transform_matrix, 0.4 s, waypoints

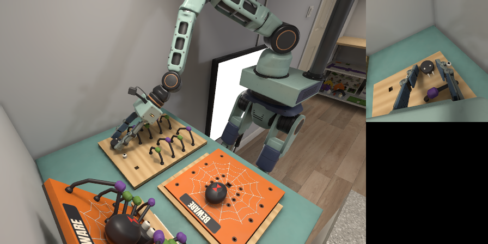R 702 -133 31, 75 -13 -64, -17 -99 0, 56. Camera 848 439 486, -50 -66 -57, -80 60 2
matrix: 0.634 -0.168 0.755 0.702 -0.109 -0.986 -0.128 -0.133 0.766 -0.001 -0.643 0.031; gripper: 0.056

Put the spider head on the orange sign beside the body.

matrix: 0.633 -0.167 0.756 0.703 -0.109 -0.986 -0.127 -0.133 0.766 -0.001 -0.643 0.027
